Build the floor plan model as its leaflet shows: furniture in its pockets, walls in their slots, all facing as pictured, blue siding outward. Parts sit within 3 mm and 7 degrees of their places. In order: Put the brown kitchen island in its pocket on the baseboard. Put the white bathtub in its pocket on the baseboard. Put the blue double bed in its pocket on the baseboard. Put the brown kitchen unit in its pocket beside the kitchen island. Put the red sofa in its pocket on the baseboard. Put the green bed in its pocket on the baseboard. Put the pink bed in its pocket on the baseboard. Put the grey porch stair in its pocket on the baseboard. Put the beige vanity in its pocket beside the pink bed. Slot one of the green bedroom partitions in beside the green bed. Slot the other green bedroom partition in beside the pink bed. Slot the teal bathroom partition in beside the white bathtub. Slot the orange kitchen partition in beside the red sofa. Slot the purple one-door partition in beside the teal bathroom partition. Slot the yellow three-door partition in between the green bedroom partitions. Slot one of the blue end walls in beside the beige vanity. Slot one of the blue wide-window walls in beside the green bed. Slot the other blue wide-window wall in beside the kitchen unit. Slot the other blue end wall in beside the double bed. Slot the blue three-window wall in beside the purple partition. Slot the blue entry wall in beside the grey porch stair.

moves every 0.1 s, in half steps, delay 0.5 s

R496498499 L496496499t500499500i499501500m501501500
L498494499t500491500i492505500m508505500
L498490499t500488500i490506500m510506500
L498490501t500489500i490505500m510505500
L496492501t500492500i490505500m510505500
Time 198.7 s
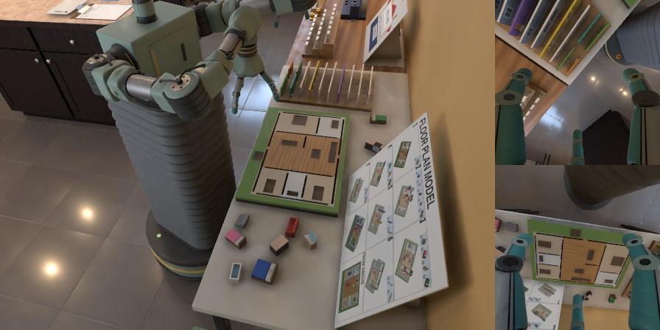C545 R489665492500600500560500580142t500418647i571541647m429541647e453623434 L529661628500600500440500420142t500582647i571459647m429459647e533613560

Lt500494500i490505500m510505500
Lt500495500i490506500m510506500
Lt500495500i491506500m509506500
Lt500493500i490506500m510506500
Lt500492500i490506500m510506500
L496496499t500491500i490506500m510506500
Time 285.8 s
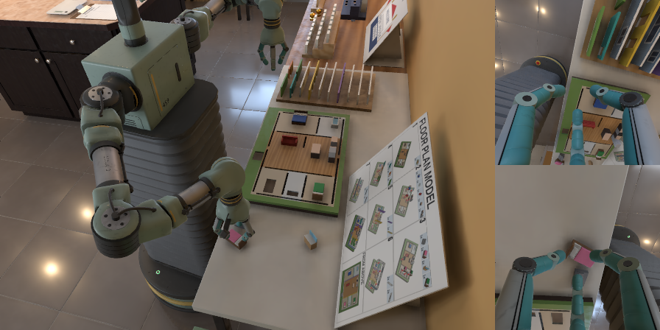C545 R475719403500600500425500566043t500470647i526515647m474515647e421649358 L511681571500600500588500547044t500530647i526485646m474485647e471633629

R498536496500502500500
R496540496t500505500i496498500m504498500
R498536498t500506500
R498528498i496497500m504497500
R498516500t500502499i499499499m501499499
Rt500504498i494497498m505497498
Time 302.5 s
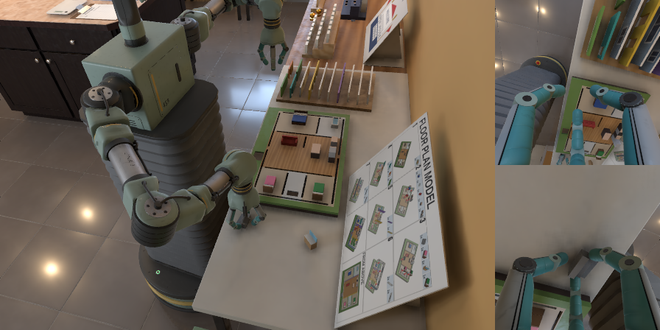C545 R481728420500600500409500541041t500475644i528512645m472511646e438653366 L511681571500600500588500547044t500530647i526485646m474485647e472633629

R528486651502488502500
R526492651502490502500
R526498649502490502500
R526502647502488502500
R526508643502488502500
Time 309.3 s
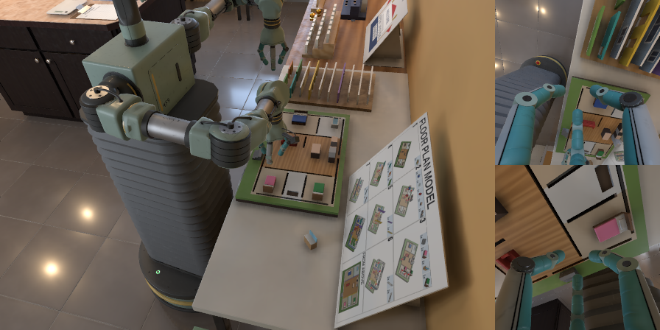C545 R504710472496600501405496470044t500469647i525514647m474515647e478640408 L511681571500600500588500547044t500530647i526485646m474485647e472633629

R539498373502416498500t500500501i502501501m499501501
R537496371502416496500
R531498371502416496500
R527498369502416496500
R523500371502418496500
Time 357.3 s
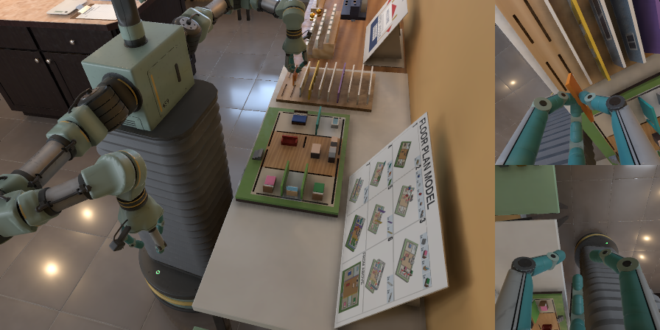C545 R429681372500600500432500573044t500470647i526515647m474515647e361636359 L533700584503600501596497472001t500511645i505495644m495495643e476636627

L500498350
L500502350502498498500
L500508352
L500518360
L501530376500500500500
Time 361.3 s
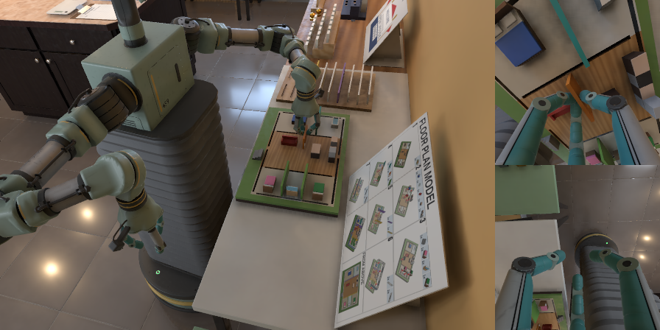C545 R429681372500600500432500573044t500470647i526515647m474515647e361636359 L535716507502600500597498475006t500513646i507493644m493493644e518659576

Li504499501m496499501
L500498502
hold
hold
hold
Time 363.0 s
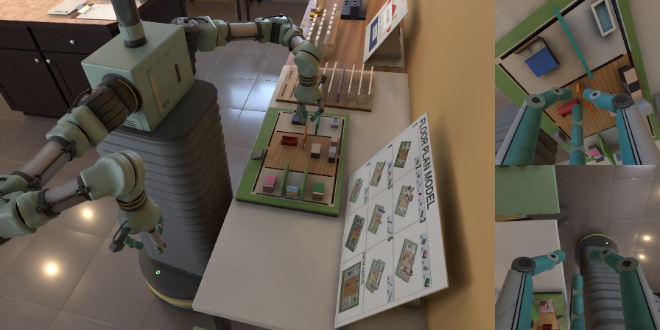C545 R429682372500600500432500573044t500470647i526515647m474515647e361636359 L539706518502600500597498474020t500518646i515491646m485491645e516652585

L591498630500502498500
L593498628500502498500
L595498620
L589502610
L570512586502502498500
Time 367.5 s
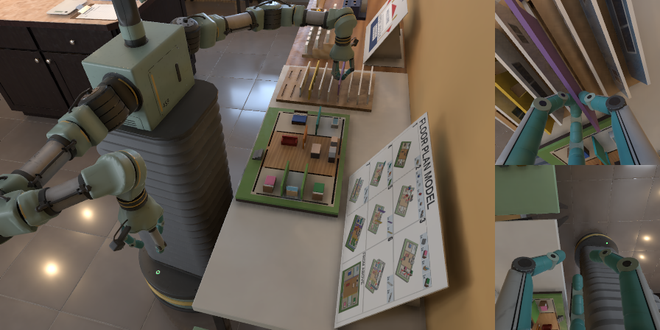C545 R429681372500600500432500573044t500470647i526515647m474515647e361636359 L580707583504600499596496471001t500510645i505494643m494494643e509645599

L447498373500420502500e525530457
L447498373498420502500
L447498375500418500500
L447496375500418500500i476517478
L447498375500418502500e534512429
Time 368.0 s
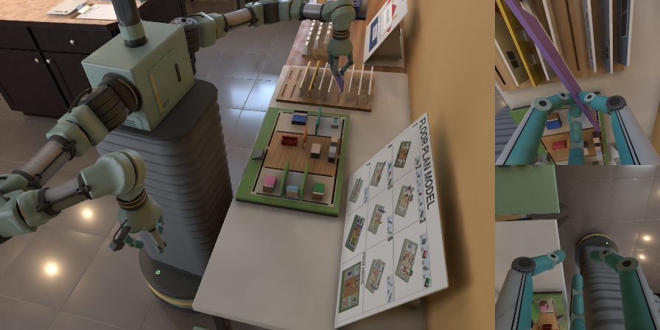C545 R429681372500600500432500573044t500470647i526515647m474515647e361636359 L573694564504600501599496511001t500510645i505494643m494494643e509641599

L447500377498420502500e534506425
L449502383498422502500e532498425
L457508403500434502500e526504431
L468512427500448502500e519512444
L481510458500468502500e511512462
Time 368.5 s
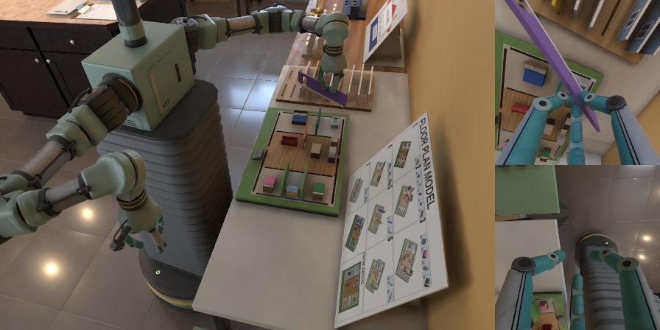C545 R429681372500600500432500573044t500470647i526515647m474515647e361636359 L562694537503600503576496565001t500510645i505494643m494494643e515647588

L492506482e504508484
hold
hold
hold
hold
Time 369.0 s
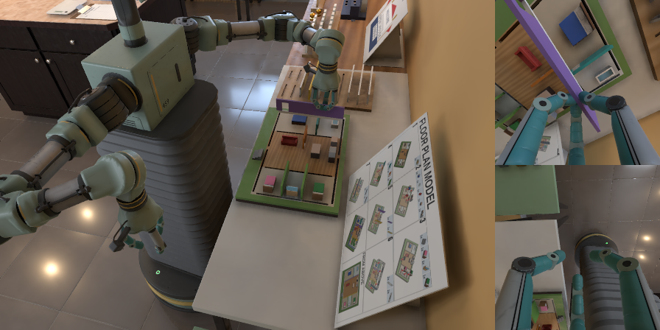C545 R429682372500600500432500573044t500470647i526515647m474515647e361636359 L552695513500600503532497595001t500510645i505494643m494494643e521648574

hold
hold
hold
L498498504
hold
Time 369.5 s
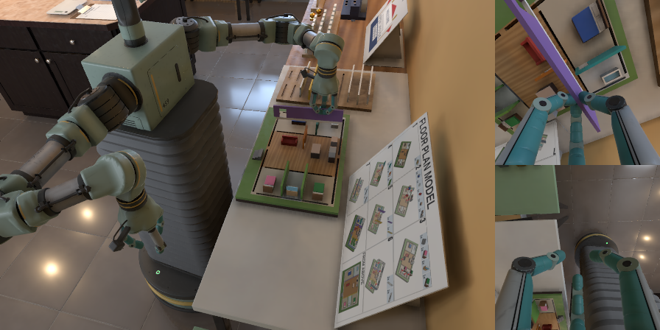C545 R429681372500600500432500573044t500470647i526515647m474515647e361636359 L551697511499600503526497597001t500510645i505494643m494494643e521649572

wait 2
L500500504498502500500
L500506504
L500520504
L500534504
L500546502
L500548502
L498550502
L498546502
L496542502498500498500
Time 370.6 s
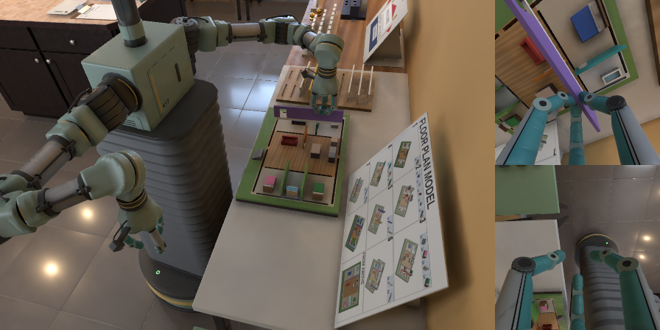C545 R429681372500600500432500573044t500470647i526515647m474515647e361636359 L551698511499600502527498596001t500510645i505494643m494494643e521650573

L496532502
L494520502
L492508504
L494504504
L498506502500500502500
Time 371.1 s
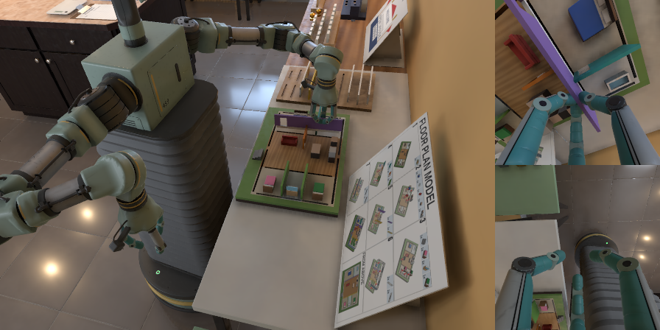C545 R429681372500600500432500573044t500470647i526515647m474515647e361636359 L552709511499600502527498596001t500510645i505494643m494494643e520656573

L500512502502500504500
L500514500502500506500t500481489i481513485m519513485
L500510502t500493497i493505496m507505496
Lt500501500i501500500m499500500
Lt500502500i502499500m498499500
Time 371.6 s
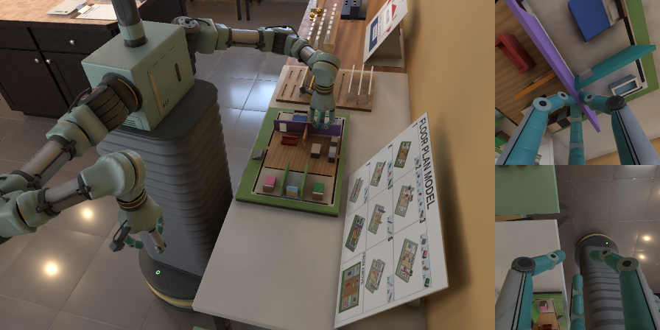C545 R429681372500600500432500573044t500470647i526515647m474515647e361636359 L551713512500600501527498596001t500510645i505494643m494494643e519659574

L498500502t500503500i502499500m497499500
Lt500503500i503498500m497498500
Lt500508500i510496501m491496501
Li511496502m490496502
Lt500506500
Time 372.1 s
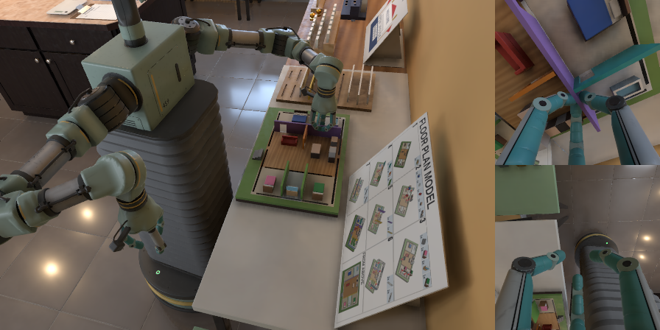C545 R429681372500600500432500573044t500470647i526515647m474515647e361636359 L551716511498600502527498596003t500512646i505494644m494494644e519660572

Lt500503501i505499502m496499502
Lm498500501
hold
Li501500500
hold
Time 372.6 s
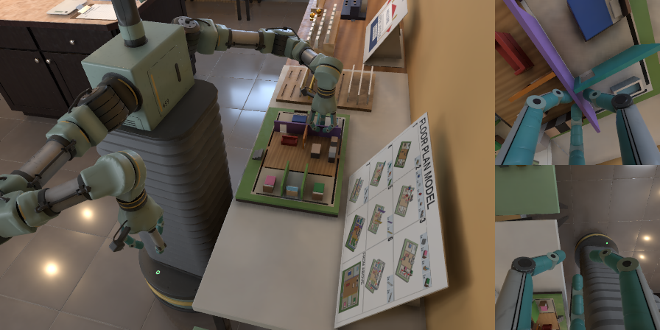C545 R429681372500600500432500573044t500470647i526515647m474515647e361636359 L551716511498600503527498596020t500520646i514490645m485490645e519660572

hold
L498486502
L498474502500502500500
L498446502500512500500
L498424504500522500500t500497500i497502500m502501500
L500394514498536500500t500494497i493504497m506504497
L507380530498546500500t500497500i498501500m502501500
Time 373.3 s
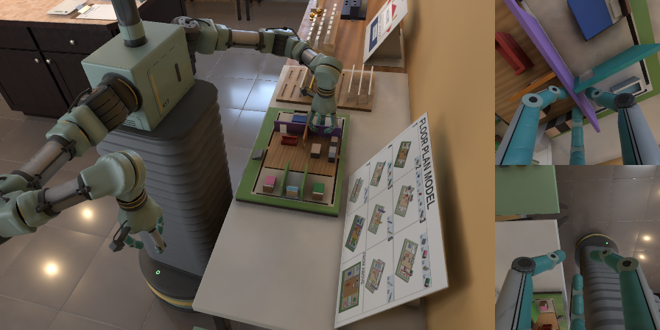C545 R429681372500600500432500573044t500470647i526515647m474515647e361636359 L551716511498600503527498596029t500523647i519489646m481489646e519660572

L516396568498552500500t500494498i493504497m507504497
L523430605500554500500t500501502i502499502m498499502
L528468637500552500500t500502501
L528486647498554498500
L524496651498554498500
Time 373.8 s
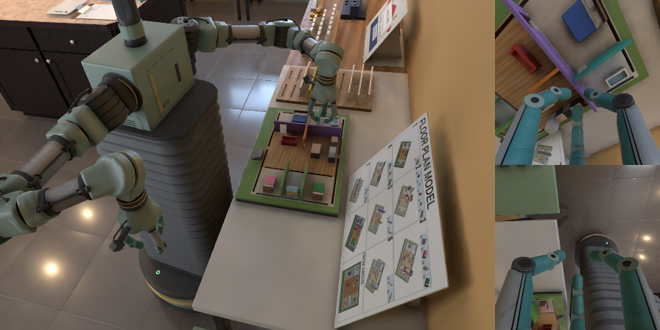C545 R429681372500600500432500573044t500470647i526515647m474515647e361636359 L551702512498600502540499592021t500519645i516491645m484491645e520653573

L520498652500554498500
L514498652500554498500
L510498652500554498500
L504498652500554498500
L500498652500554498500
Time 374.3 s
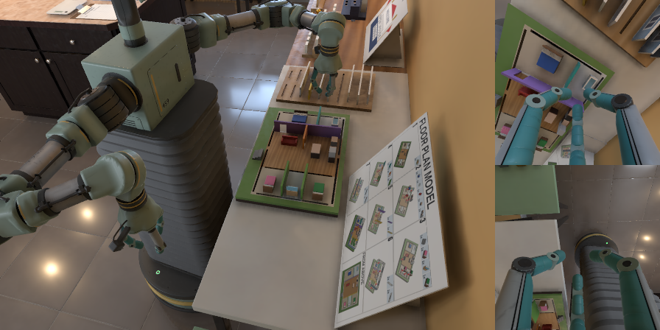C545 R429681372500600500432500573044t500470647i526515647m474515647e361636359 L557690536500600502572499569023t500519647i516491647m483490647e515640589

L494496650500554498500
L488500650500554498500
L482510645500554498500
L479528635500554498500
L483562600500552498500
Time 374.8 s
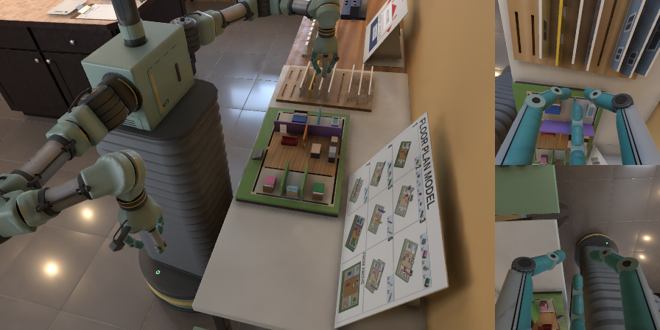C545 R429681372500600500432500573044t500470647i526515647m474515647e361636359 L560690569501600501594498535023t500520647i517490647m483490647e502637607

L488592562500550498500
L493596526502540498500
L498580508502530498500
L498546500500518498500
hold
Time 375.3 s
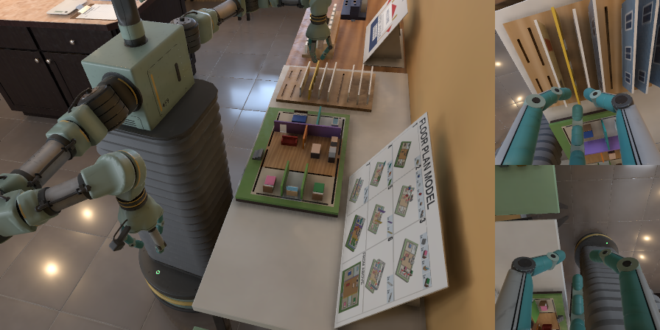C545 R429681372500600500432500573044t500470647i526515647m474515647e361636359 L557693600503600499600497496023t500520647i517490647m483490647e489636619

hold
L498496500
hold
hold
hold
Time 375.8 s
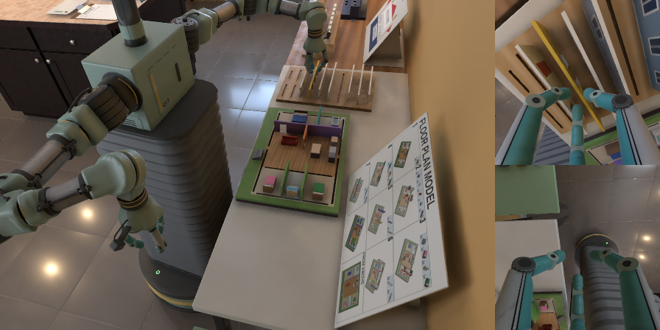C545 R429681372499600500432500573044t500470647i526515647m474515647e361636359 L556710605503600499596497471023t500520647i517490647m483490647e486639621

hold
hold
hold
L496496498
hold
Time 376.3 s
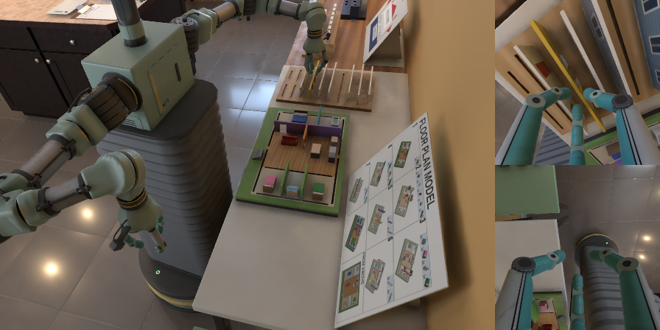C545 R429681372500600500432500573044t500470647i526515647m474515647e361636359 L556710605503600499596496471023t500520647i517490647m483490647e486639621

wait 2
L496508500
L496518498t500495500i496502500m504502500
L496530498i495503500m505503500
L498532498t500494500i495503500
L498528500t500495500i495503500m505503500
L498522500t500493497i491505496m508505496
Lt500486493i483510489m517510490
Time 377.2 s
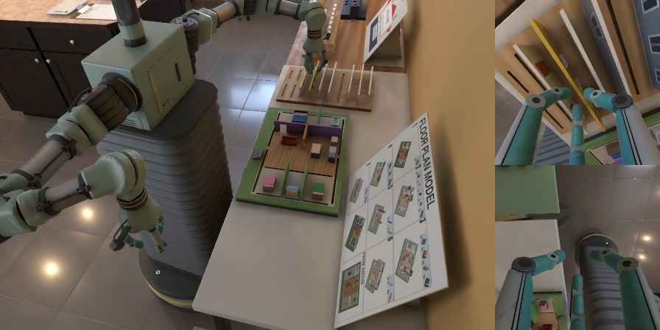C545 R429681372500600500432500573044t500470647i526515647m474515647e361636359 L556710605504600499596496471023t500520647i517490647m483490647e486639621

L498504500t500486492i483511488m517510489
Lt500488493i490509492m510508492
Lt500485492i488511491m513511491
Lt500477486i478516482m521516482
Lt500474483i476518478m524518478
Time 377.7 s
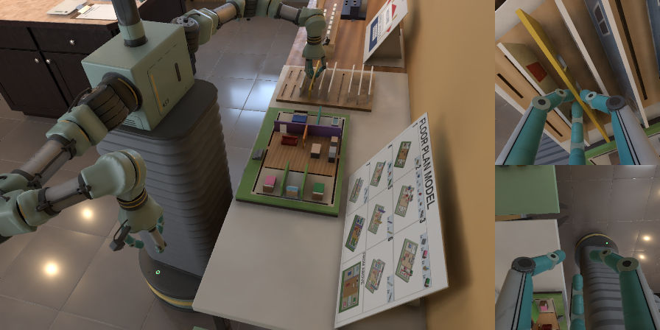C545 R429681372500600500432500573044t500470647i526515647m474515647e361636359 L556717605503600499596496471009t500513647i510494647m490494647e487641620

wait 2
L498484500i477518479
L498468500
L498444500
L496426494500502500500i477519479m523519479
L491416472500512500500t500475484i474517477m526517477
L487416442500526500500
L478432407500538500500
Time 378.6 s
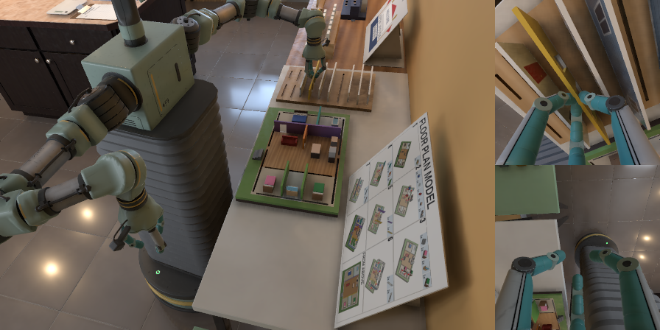C545 R429681372500600500432500573044t500470647i526515647m474515647e361636359 L556718605503600499596496471001t500511646i505495644m494495644e487641620

L471452379500544500500
L466472359500546500500
L466484355500546500500
L464492355500546500500
L466494355498546500500e555500457
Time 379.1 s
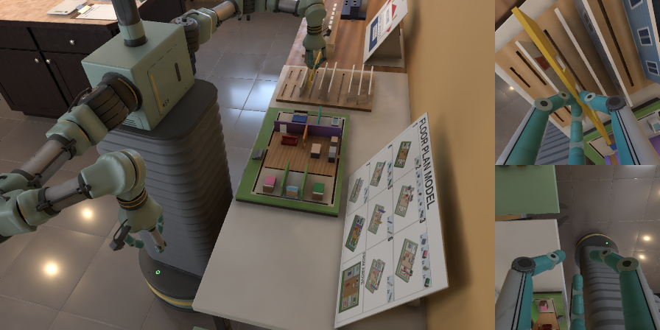C545 R429681372500600500432500573044t500470647i526515647m474515647e361636359 L555704601504600498594496465001t500511646i505495644m495495644e485638621

L464496355498546500500
L464496355498546500500
L464496355500546500500
L464496355500546500500
L466494355500546498500
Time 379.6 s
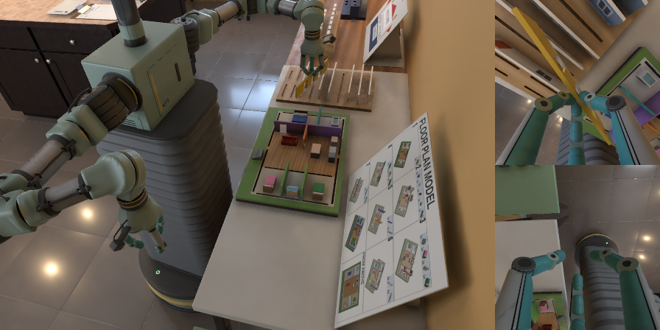C545 R429681372500600500432500573044t500470647i526515647m474515647e361636359 L549697572503600498577496436001t500511646i505495644m495495644e491638617

L466496355498546498500
L464496355498546500500
L464496355498546500500
L464494357500546500500
L466494357500546498500
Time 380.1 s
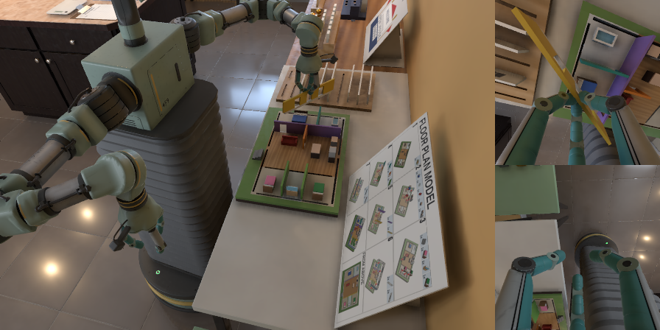C545 R429681372500600500432500573044t500470647i526515647m474515647e361636359 L542697541502600497551496414001t500511646i505495644m495495644e505638604

L466496357500546498500
L466498357500546498500
L466498363498544500500
L469500373498540500500
L473504399498532500500
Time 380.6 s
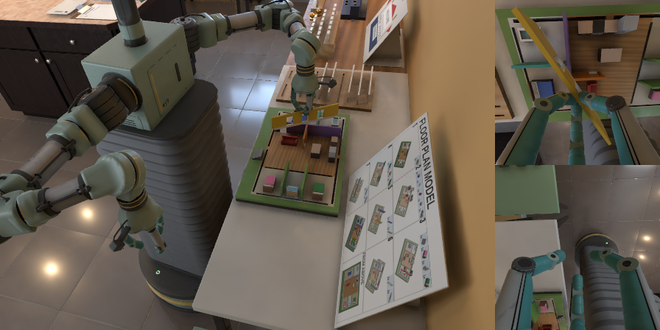C545 R429681372500600500432500573044t500470647i526515647m474515647e361636359 L535697512502600496522495402001t500511646i505495644m495495644e519639581

L480508424500524498500
L489506458500514498500
hold
L500500500498502500500
L500498504
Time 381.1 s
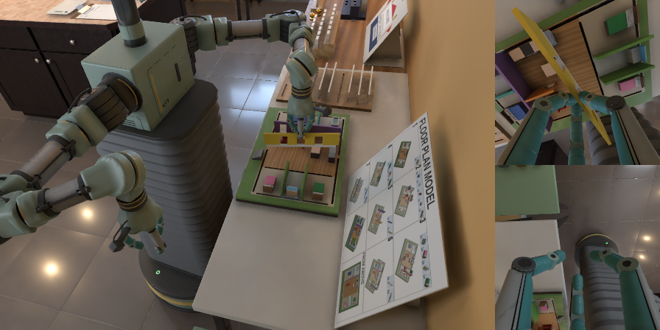C545 R429681372500600500432500573044t500470647i526515647m474515647e361636359 L528696481501600496488496401001t500511646i505495644m495495644e526638552

hold
hold
hold
hold
hold
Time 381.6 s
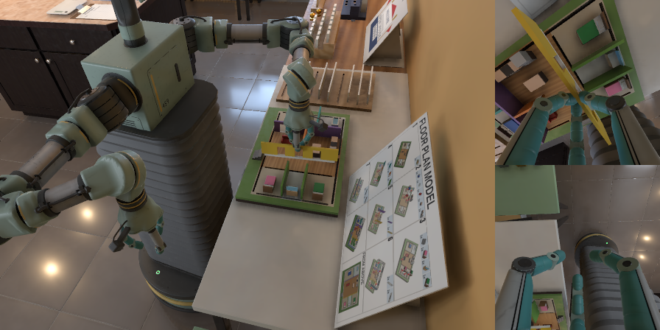C545 R429681372500600500432500573044t500470647i526515647m474515647e361636359 L525698468501600496474496404001t500511646i505495644m495495644e527638541

L500498506
hold
hold
hold
hold
L498500504494502500500
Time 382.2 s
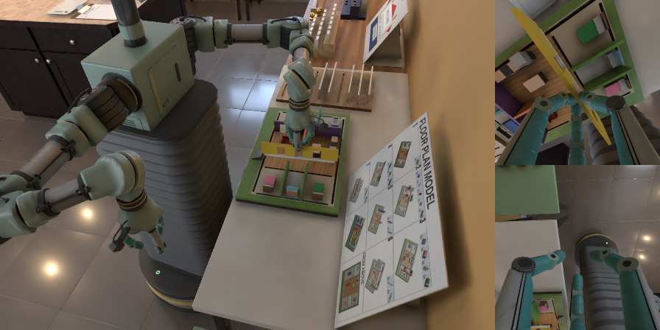C545 R429681372500600500432500573044t500470647i526515647m474515647e361636359 L526698468501600495474496404001t500511646i505495644m495495644e526638541

L498508504490502502500
L498526506
L498546504
L498560502
L498562500
L498552500498500498500
L496538502
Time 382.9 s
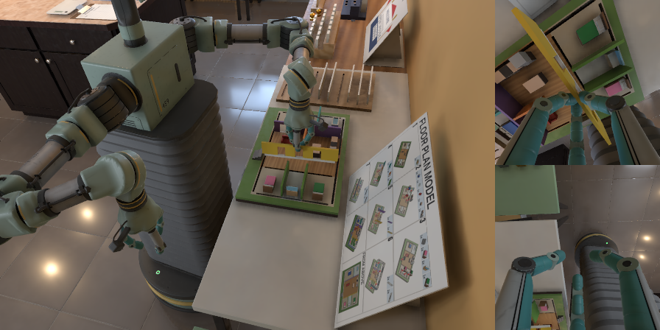C545 R429682372500600500432500573044t500470647i526515647m474515647e361636359 L526699468500600493473493404001t500511646i505495644m495495644e527639543

L494522504
L492510504
L494504504
L498504502500500502500
L502508502502500504500
